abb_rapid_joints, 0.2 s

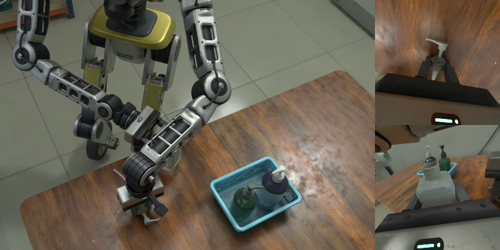R joints 42 -1 -83 77 -159 1 20, 376 279 101, 23 97 -10, 97 -23 0, 65. L joints 58 29 -59 61 59 -88 -113, 549 249 15, -1 0 -100, 68 -73 -1, 32. Torso joints 377. Camera 1004 425 1042, -60 -10 -80, -27 96 8
T_ROB_R: MoveAbsJ [42.0,-0.9,-83.4,76.9,-158.5,1.2,20.3], vmax, fine, tool0;
T_ROB_R: g_MoveTo 64.6;
T_ROB_L: MoveAbsJ [57.6,29.1,-58.7,60.7,59.1,-87.9,-112.8], vmax, fine, tool0;
T_ROB_L: g_MoveTo 32.4;
Set_torso [377.5];

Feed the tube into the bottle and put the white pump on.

T_ROB_R: g_MoveTo 54.4;
T_ROB_L: MoveAbsJ [58.2,29.7,-58.4,62.2,59.5,-89.4,-112.3], vmax, fine, tool0;
T_ROB_L: g_MoveTo 22.7;
